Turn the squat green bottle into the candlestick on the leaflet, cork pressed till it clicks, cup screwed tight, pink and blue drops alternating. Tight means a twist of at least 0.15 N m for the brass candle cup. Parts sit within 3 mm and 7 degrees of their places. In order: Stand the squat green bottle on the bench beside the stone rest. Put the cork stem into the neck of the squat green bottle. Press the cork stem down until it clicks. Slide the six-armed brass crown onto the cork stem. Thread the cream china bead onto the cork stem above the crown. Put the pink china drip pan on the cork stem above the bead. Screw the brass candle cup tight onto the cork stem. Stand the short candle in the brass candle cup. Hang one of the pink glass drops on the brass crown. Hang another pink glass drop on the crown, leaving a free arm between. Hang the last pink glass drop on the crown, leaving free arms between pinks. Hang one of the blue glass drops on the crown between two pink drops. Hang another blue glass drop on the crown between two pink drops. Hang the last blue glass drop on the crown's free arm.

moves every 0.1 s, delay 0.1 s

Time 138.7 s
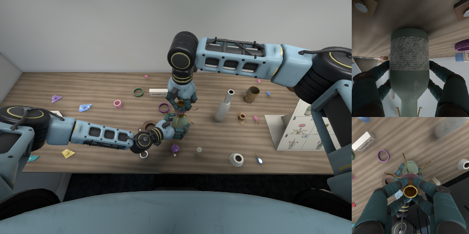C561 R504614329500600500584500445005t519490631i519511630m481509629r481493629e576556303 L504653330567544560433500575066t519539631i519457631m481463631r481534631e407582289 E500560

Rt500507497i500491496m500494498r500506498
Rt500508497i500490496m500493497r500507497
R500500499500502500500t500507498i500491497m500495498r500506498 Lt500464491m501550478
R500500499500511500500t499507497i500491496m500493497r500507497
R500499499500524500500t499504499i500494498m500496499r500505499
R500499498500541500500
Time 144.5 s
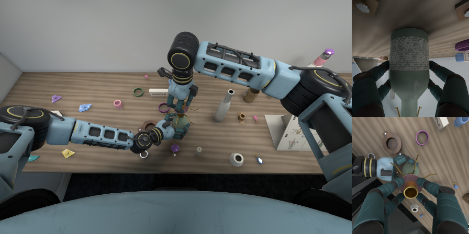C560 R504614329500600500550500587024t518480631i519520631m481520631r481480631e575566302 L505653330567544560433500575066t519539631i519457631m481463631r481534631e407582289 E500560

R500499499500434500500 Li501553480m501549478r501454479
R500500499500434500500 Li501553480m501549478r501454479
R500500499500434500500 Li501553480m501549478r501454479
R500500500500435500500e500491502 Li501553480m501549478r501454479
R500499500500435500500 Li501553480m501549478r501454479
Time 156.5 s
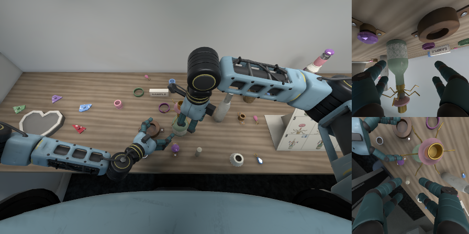C560 R513610309499600500557500582032t518476632i519524631m481525631r481476631e588567297 L482644316547547575420487558096t518556631i519444631m481444631r481556631e392578278 E500560

R510531479499459500500 L463471500493468525500e517506514
R510540479499458500500 L465472508485470525500
R509547481500459500500 L466469514479474524500
R508550482500463500500 L464462519473481520500
R507547485500469500500 L460454520470488514500
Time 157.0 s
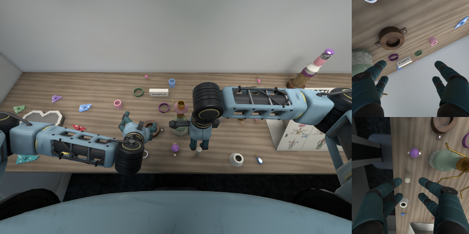C560 R517626300500600500496500600032t518476632i519524631m481525631r481475631e593572292 L464630318489565576411459522096t518556631i519444631m481444631r481556631e396578283 E500560

R504538490500480500500e503508494 L454448515469495508500
R502527494500490500500 L451447507470501503500
R500514497 L449447497472506498500
R500506498 L449450488474510496500
L450453477475514493500
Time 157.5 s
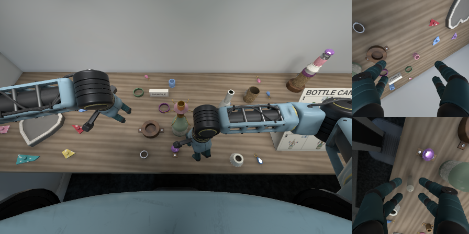C561 R519642296500600500466500594032t518476632i519524631m481525631r481475631e594576289 L443610322475589539415461536096t518556631i519444631m481444631r481556631e384560277 E500560

L453458469475516492500
L459464466477518490500
L466471468480519490500
L476478475485517491500
L484485482490513493500
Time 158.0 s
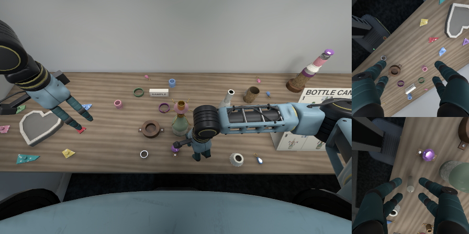C560 R519642296500600500467500594032t518476632i519524631m481525631r481475631e594576290 L422592308494600507427491568096t518556631i519444631m481444631r481556631e373549253 E500560

L493491490494507496500
L498495495497503498500
hold
L501499499
hold
R501501499
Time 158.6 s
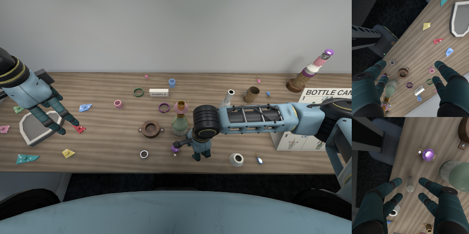C560 R519642296500600500467500594032t518476632i519524631m481525631r481475631e594576289 L419589305500600499433500575096t518556631i519444631m481444631r481556631e372548246 E500560

R501507499
R501515499
R501525499
R502532499
R502533498
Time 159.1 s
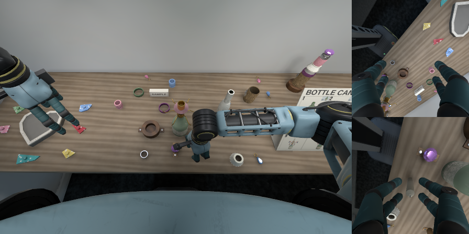C560 R519647296500600500467500594032t518476632i519524631m481525631r481475631e594578289 L419589305500600499433500575096t518556631i519444631m481444631r481556631e372548247 E500560

R501529499
R501522499501499501500
R501516499
R501509499
hold
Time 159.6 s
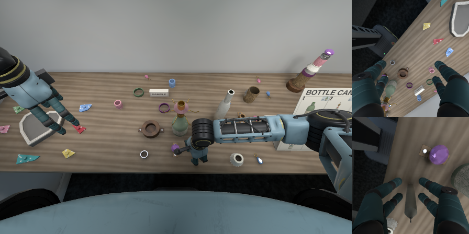C560 R519659296500600500466500594032t518476632i519524631m481525631r481475631e592583287 L419589305500600499433500575096t518556631i519444631m481444631r481556631e372548247 E500560

hold
hold
Rt500506500i500495500m500494500r500506500
hold
Rt500506500r500506500
Rt500504500i500495500m500494500r500505500
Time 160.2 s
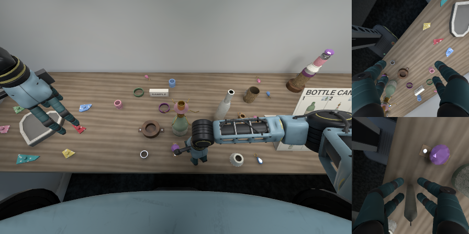C560 R519660296500600500466500594024t518481632i519521631m481521631r481480631e592583287 L419589305500600499433500575096t518556631i519444631m481444631r481556631e372548247 E500560

Rt500502499i500499500m500498499r500503499
Rt500509497i500488497m500488496r500513496
R501496499t500501500i500498500m500498500r500502500
R501491499m500498500r500501500
R501484499
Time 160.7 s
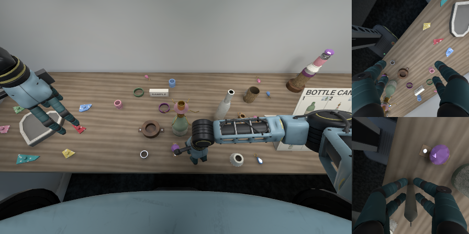C560 R519660296500600500466500594011t518487630i519514630m481517631r481483631e592583286 L419589305500600499433500575096t518556631i519444631m481444631r481556631e372548247 E500560

R500477500m500497500e503490505
R500475499e502489506
R501477499m500497499r500503499
R501482499m500497499
R501488499m500496499
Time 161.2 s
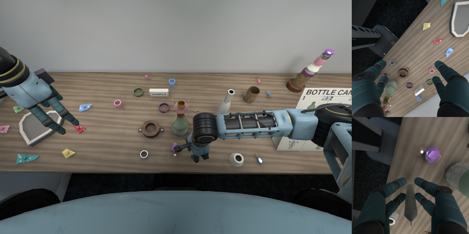C560 R519650296499600500466499594015t518484631i519516631m481517632r481483632e594579288 L419589305500600499433500575096t518556631i519444631m481444631r481556631e372548247 E500560

R500493499
R500497499m500496499r500504499
hold
hold
R501492500500501500500r500505499
R500482501m500496498
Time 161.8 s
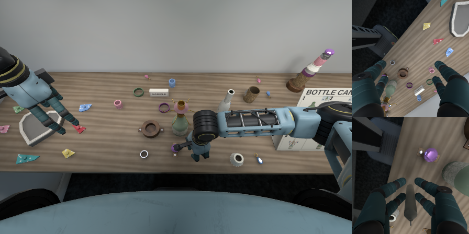C560 R519647296500600500466500594015t518484631i519516631m481517632r481483631e594578288 L419589305500600499433500575096t518556631i519444631m481444631r481556631e372548247 E500560

R499468503500502500500
R497456505500503500500m500495498r500505498
R494445509500505500500
R491438515500506500500e491475516
R486437523500507500500r500505498
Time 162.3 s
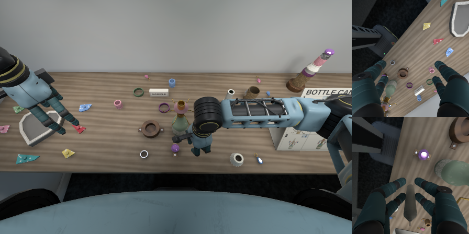C560 R518632298499600500470499595015t518484631i519516631m481517631r481483631e594573291 L419589305500600499433500575096t518556631i519444631m481444631r481556631e372548247 E500560

R482439530500508500500
R477445537500509500500r500506498
R474449542501509501500m500494498
R472453544501509501500
R473458543501509501500
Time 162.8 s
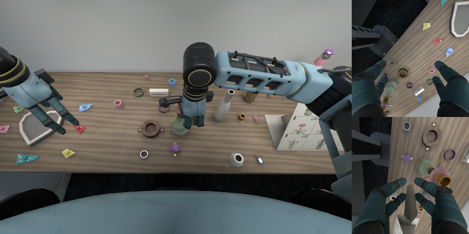C560 R509606313499600501482499598015t518484631i519516631m481517631r481483631e584562300 L419589305500600499433500575096t518556631i519444631m481444631r481556631e372548247 E500560

R477473537501507500500
R483490529501505500500
R491504517
R497509507r500507498
R500508501m500493498
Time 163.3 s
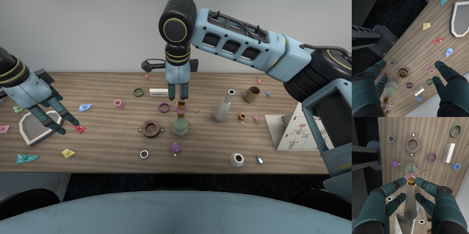C560 R500596327499600500491500600015t518484631i519516631m481517631r481483631e572557304 L419589305500600499433500575096t518556631i519444631m481444631r481556631e372548246 E500560

R501504499501500501500
hold
hold
hold
hold
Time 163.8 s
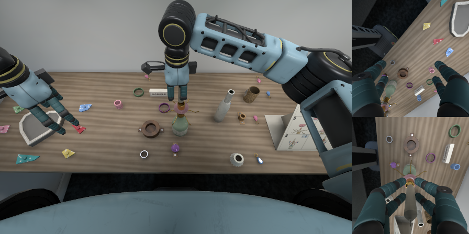C560 R499598329499600501492498600015t518484631i519516631m481516631r481484631e572558304 L419589305500600499433500575096t518556631i519444631m481444631r481556631e372548246 E500560

hold
R502504498m500492498
R502508498r500508498
R502510498499500500500
R501509499
R501508499
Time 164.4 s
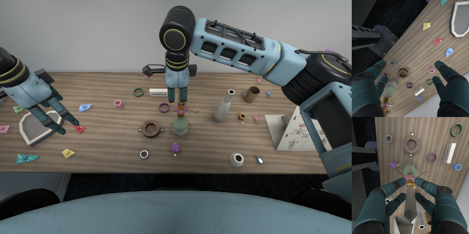C560 R500601328499600501492499600015t518484631i519516631m481516631r481484631e572559304 L419589305500600499433500575096t518556631i519444631m481444631r481556631e372548247 E500560

R501507499
Rr500508497
hold
Rm500492497
hold
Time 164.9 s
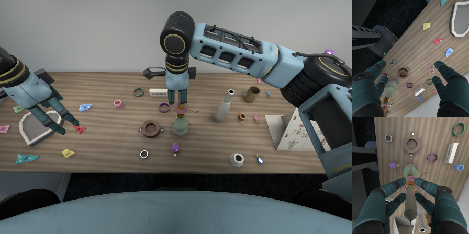C560 R500604328499600501492499600015t518484631i519516631m481516632r481484631e572560304 L419589305500600499433500575096t518556631i519444631m481444631r481556631e372548246 E500560

Rr500508497
hold
hold
R501505499m500491497e501498500
R501510499
R501511499
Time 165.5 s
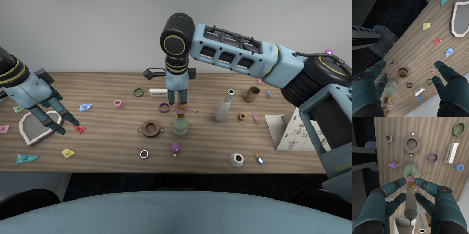C560 R500605329499600501492499600015t518484631i519516631m481516631r481484631e572560304 L419589305500600499433500575096t518556631i519444631m481444631r481556631e372548246 E500560

R501509498r500509497
hold
Rt500494500i500505500m500497497r500503497
R501501499t500491499i500509500m500501497r500498497
Rt500492500m500503498r500497498
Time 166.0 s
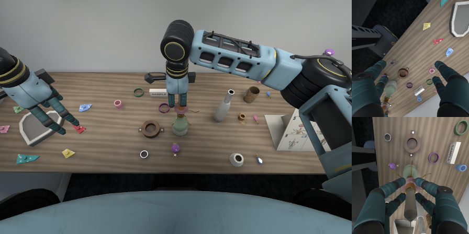C560 R500608328499600501492499600020t518482631i519518631m481517631r481483631e573561304 L419589305500600499433500575096t518556631i519444631m481444631r481556631e372548247 E500560

Ri500505500m500504499r500496499
R501499499m500504500r500496500
Rm500505501r500495501
Rm500504502r500496502
hold
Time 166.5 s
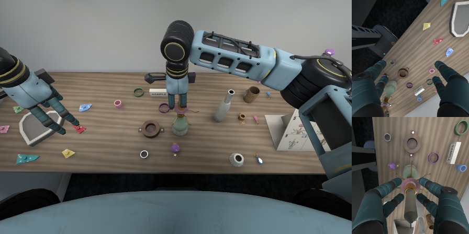C560 R500608328499600501492499600032t518476631i519524631m481522630r481478630e573561304 L419589305500600499433500575096t518556631i519444631m481444631r481556631e372548246 E500560

Rm500502501r500498501
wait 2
R501493499
R501485499
R501473499
R501464498
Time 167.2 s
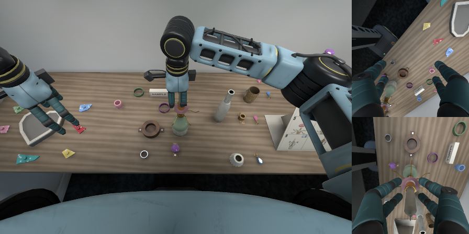C560 R500605328499600501492499600032t518476631i519524631m481524631r481476631e573560304 L419589305500600499433500575096t518556631i519444631m481444631r481556631e372548246 E500560

R501460498e497479503
R501463499e497471503
R501473499
R501484499
R501491499
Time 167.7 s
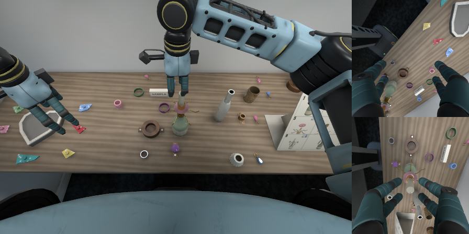C560 R500589328499600501492499600032t518476631i519524631m481524631r481476631e572550305 L419589305500600499433500575096t518556631i519444631m481444631r481556631e372548247 E500560

R501493499
hold
hold
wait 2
Rt500494502i500506502m500506502r500494502
Rt500480503i500520503m500520503r500480503
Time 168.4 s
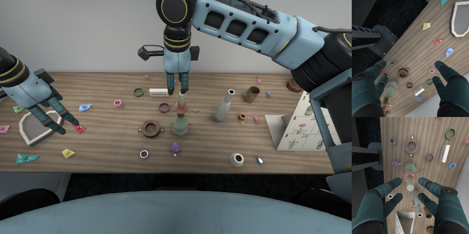C560 R499587328499600501492499600032t518476631i519524631m481524631r481476631e572549305 L419589305500600499433500575096t518556631i519444631m481444631r481556631e372548247 E500560

Rt500468502i500533502m500533502r500467502
Rt500466498i500536499m500536499r500464499
Rt500476496i500527497r500474497
Rm500515497
Ri500506498r500494498
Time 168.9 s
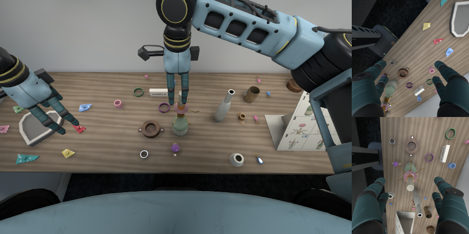C560 R499587328499600501492499600098t518442633i519556634m481556634r481444634e572549305 L419589305500600499433500575096t518556631i519444631m481444631r481556631e372548247 E500560

hold
R503499499t500505500i500495499m500495499r500505499
R511499498501496500500t500513501i500488500m500488500r500511500
R522500498501492500500r500512500
R537502496500484499500t500512500i500489500m500489500r500512500
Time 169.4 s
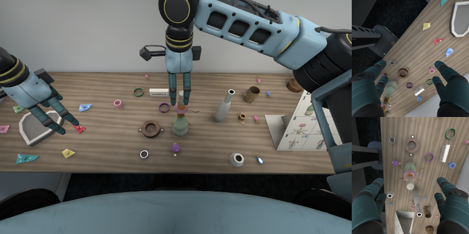C560 R502587328499600501489499599100t518443632i519559631m481559632r481441631e573549305 L419589305500600499433501575096t518556631i519444631m481444631r481556631e372548246 E500560

R549504495500478499500t500510500i500489500m500490500r500511500
R557508495500470499500t500510496i500489498m500490499r500511497
R560511495501464499500t500511490i500489493m500490495r500511492e552505475
R558515495501461499500t500514484i500488487m500490489r500513486
R554518494500460498500t500515484i500484483m500483482r500516483
